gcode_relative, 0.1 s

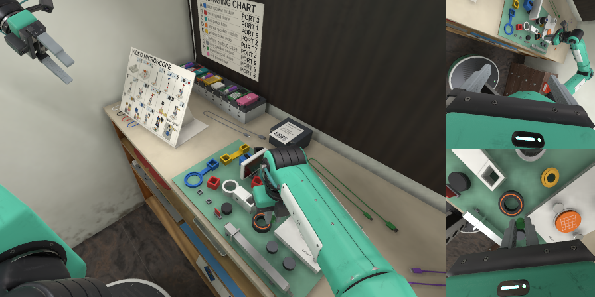R 482 -393 81, 0 1 -100, 65 -76 0, 16. L 405 145 406, 13 -64 -76, -17 -77 62, 110. Camera 132 -470 651, 62 40 -68, 52 -85 -3

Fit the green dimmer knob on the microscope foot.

T1 G91 G1 X-5.5 Y-26.1 Z0.8 A0.0 B0.0 C0.0 S0.0
